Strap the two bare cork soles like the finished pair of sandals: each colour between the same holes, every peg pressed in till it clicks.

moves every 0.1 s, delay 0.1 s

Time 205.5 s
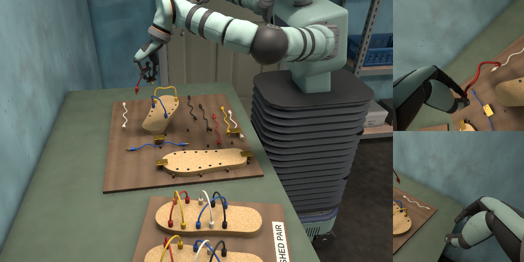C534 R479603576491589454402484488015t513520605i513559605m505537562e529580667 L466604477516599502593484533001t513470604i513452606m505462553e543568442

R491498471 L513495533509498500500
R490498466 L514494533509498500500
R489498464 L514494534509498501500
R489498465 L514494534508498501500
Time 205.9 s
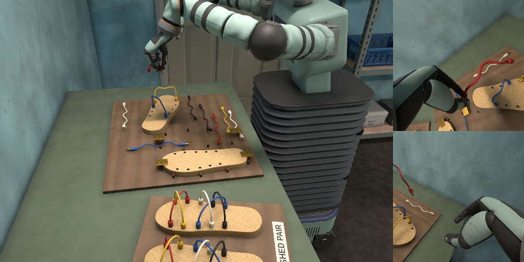C534 R475603564491589455402484488015t513520605i513559605m505537562e520583658 L471602491515598514592481534001t513470604i513452606m505462553e542566443

R489498465500500501500 L514494532508497500500
R489499465 L512495529508497501500
R489498465 L510496524506498501500
R489498467 L508496517504499500500
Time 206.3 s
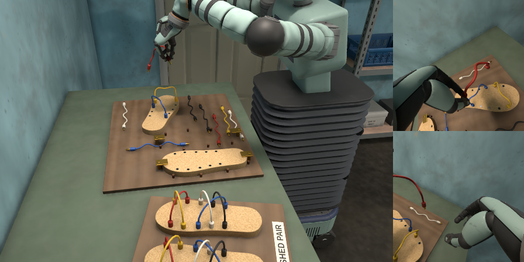C534 R469603546491589455402484487015t513520605i513559605m505537562e509585639 L477600507512596527591478535001t513470604i513452606m505462553e541564446

R491498473 L506497511503500500500
R494498481 L503498506502500500500
R498498490 L502498503
R500498497
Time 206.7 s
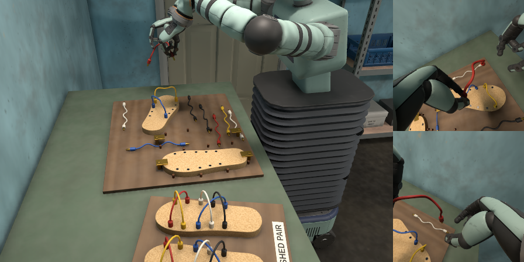C534 R465603535491589455402484487015t513520605i513559605m505537562e506585629 L479600511512594531591477535001t513470604i513452606m505462553e540564447

hold
hold
hold
hold
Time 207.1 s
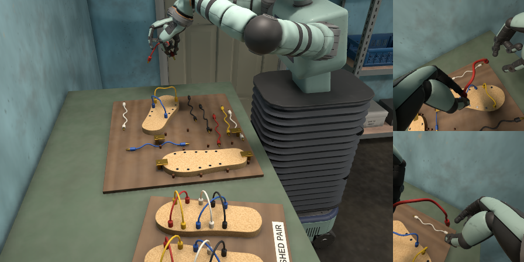C534 R465603535491589455402483487015t513520605i513559605m505537562e506585629 L479600512512594531591477535001t513470604i513452606m505462553e540564447

hold
L500498500
R501498501
hold
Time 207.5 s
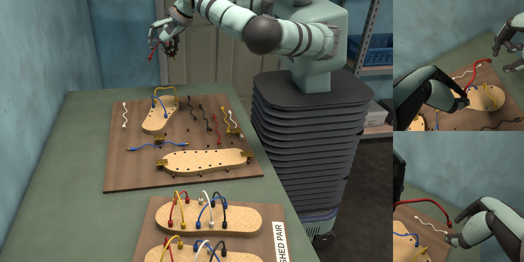C534 R465603535491589455402483488015t513520605i513559605m505537562e506585629 L478600511512594531591477535001t513470604i513452606m505462553e540564447

hold
hold
hold
hold
